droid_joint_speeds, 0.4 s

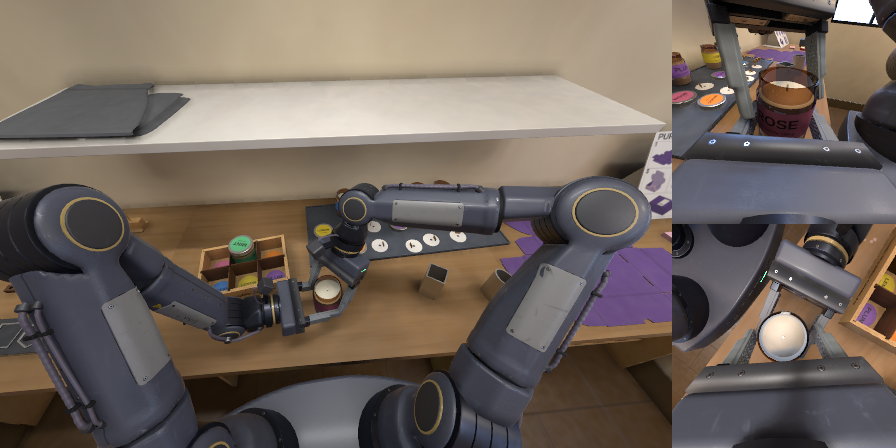R joints 25 35 67 111 -24 69 -74, 317 -27 134, -27 33 -91, 76 64 0, 82. L joints -10 37 -9 140 100 67 2, 318 -36 103, 15 -98 -14, -99 -15 0, 66. Torso joints 421. Base. Head -8 46. Camera 52 -11 635, 68 -9 -73, -13 -99 0

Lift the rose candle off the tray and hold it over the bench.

[0.00, -0.08, 0.08, -0.09, 0.10, 0.13, -0.01, 0.26, 0.00, 0.00, 0.00, 0.00, 0.00, 0.00, 0.00, 0.49, 0.000, 0.000, 0.000, 0.000, 0.00, 0.00]
